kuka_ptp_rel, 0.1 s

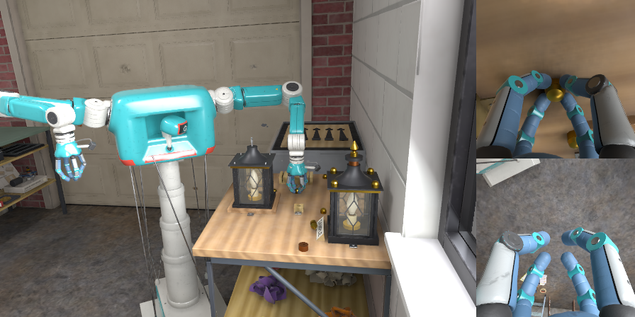R joints 71 100 -66 132 -77 82 -64, 317 -377 226, 0 0 -100, 40 -92 0, 22, tips 0 -18 123, 18 0 124, 0 18 124, -17 0 123. L joints 43 90 -75 108 -98 57 33, 341 487 15, 0 1 -100, 100 3 0, 19, tips 0 15 123, 16 0 124, 0 -17 123, -17 0 124. Torso joints 523. Base. Camera 1685 -244 645, -90 32 -30, 35 94 -6

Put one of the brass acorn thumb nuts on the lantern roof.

L: GRIP(1.0)
L: SET_thumb({thumb_x 0.0, thumb_y -5.3, thumb_z -4.8})
L: SET_index({index_x -6.6, index_y 0.0, index_z -6.9})
L: SET_middle({middle_x 0.0, middle_y 6.7, middle_z -7.7})
L: SET_ring({ring_x 6.4, ring_y 0.0, ring_z -7.7})
